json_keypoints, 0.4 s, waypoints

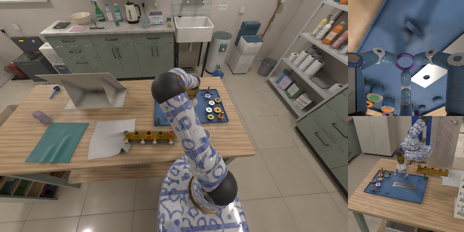R 523 13 919, 0 0 -100, 99 17 0, 28, tips 0 -24 132, 18 11 132, -18 11 132. Base. Head -4 54. Camera 13 146 1588, 59 -4 -81, -7 -100 0
{"arm": {"points": [523.0, 12.3, 1038.6, 499.7, 8.7, 918.6, 547.1, 16.8, 918.7], "thumb": [0.0, -23.6, 131.7], "index": [18.3, 10.6, 131.8], "middle": [-18.5, 10.7, 131.6]}, "base": [0.0, 0.0, 0.000], "head": [-0.070, 0.943]}

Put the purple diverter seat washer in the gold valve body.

{"arm": {"points": [464.3, 140.9, 1081.9, 449.2, 133.3, 961.9, 478.4, 149.6, 961.9], "thumb": [0.0, -20.7, 130.1], "index": [15.0, 8.2, 129.5], "middle": [-15.3, 9.1, 130.1]}}
